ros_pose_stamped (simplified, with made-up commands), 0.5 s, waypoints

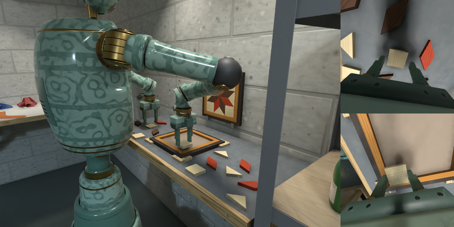R 323 -187 908, 0 0 -100, 100 0 0, 54. L 374 188 902, 1 0 -100, 100 5 1, 67. Base. Camera -226 -869 1275, 55 79 -26, 81 -58 -2
right_pose: {position: {x: 0.3230, y: -0.1868, z: 0.9082}, orientation: {x: 0.709, y: 0.706, z: -0.001, w: 0.001}}
right_gripper: {position: 0.0538}
left_pose: {position: {x: 0.3744, y: 0.1876, z: 0.9015}, orientation: {x: 0.689, y: 0.725, z: 0.003, w: 0.002}}
left_gripper: {position: 0.0667}
base: {forward: 0.0000, left: 0.0000, turn_left: 0.000}

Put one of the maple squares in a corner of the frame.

right_pose: {position: {x: 0.3230, y: -0.1868, z: 0.8962}, orientation: {x: 0.709, y: 0.706, z: -0.001, w: 0.001}}
right_gripper: {position: 0.0509}
left_pose: {position: {x: 0.3733, y: 0.1860, z: 0.8855}, orientation: {x: 0.689, y: 0.725, z: 0.003, w: 0.002}}
base: {forward: 0.0002, left: 0.0001, turn_left: 0.000}
